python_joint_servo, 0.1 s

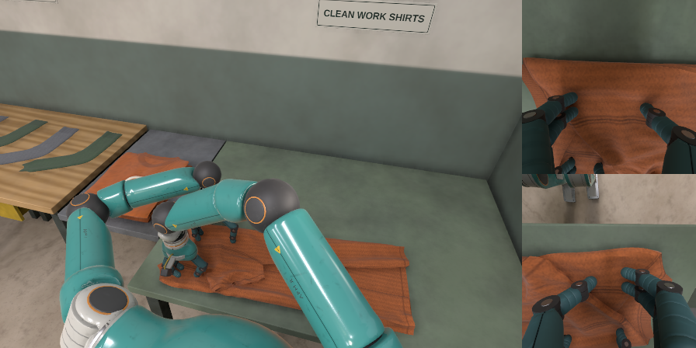R joints 164 -4 -118 74 -39 54 171, 371 238 23, 13 0 -99, -6 100 -1, 33, tips 0 -26 145, 12 25 146, -12 25 147. L joints 95 69 -53 109 -91 97 -25, 506 210 28, 1 -1 -100, 8 -100 1, 88, tips 0 53 145, 12 -52 147, -12 -52 147. Torso joints 346. Base. Camera -126 -111 787, 77 22 -60, 28 -96 0
right.servo_j([2.861, -0.075, -2.052, 1.285, -0.676, 0.937, 2.990])
right.gripper.move(0.033)
right.move_thumb(0.000, -0.026, 0.145)
right.move_index(0.012, 0.025, 0.146)
right.move_middle(-0.012, 0.025, 0.147)
left.servo_j([1.650, 1.207, -0.923, 1.895, -1.596, 1.696, -0.437])
left.gripper.move(0.088)
left.move_thumb(0.000, 0.053, 0.145)
left.move_index(0.012, -0.052, 0.147)
left.move_middle(-0.012, -0.052, 0.147)
torso.move(0.346)
base.move(0.000, 0.000, 0.000)

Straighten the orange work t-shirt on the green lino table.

right.servo_j([2.856, -0.079, -2.056, 1.282, -0.678, 0.933, 2.990])
right.move_index(0.012, 0.024, 0.146)
left.move_index(0.012, -0.051, 0.146)
